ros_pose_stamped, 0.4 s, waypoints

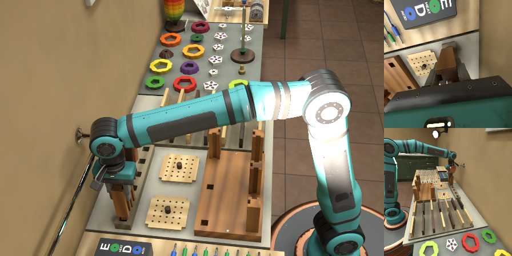R 740 -117 936, 0 0 -100, 91 -41 0, 36. Camera 723 760 1928, -17 -73 -66, -96 27 -5
pose: {position: {x: 0.7403, y: -0.1168, z: 0.9359}, orientation: {x: 0.839, y: 0.544, z: -0.002, w: 0.000}}
gripper: {position: 0.0357}

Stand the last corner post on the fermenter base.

pose: {position: {x: 0.5914, y: -0.0555, z: 0.9618}, orientation: {x: 0.839, y: 0.544, z: -0.001, w: 0.001}}
gripper: {position: 0.0255}
